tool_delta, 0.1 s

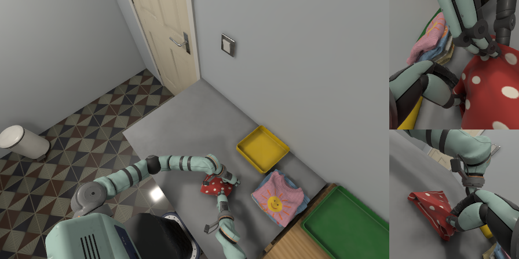R 18 926 127, -8 93 35, 8 -34 94, 0, tips 14 38 102, 14 49 105, 4 45 104. L 78 969 201, 6 100 -2, -94 6 35, 21, tips 13 -23 104, 18 -57 105, 3 -58 105. Base. Camera 983, -10 88 47, 99 11 0

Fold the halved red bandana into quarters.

R500500500t502519490i503482492m500493497 L501500501500500500492t501493499i500505499m500503499
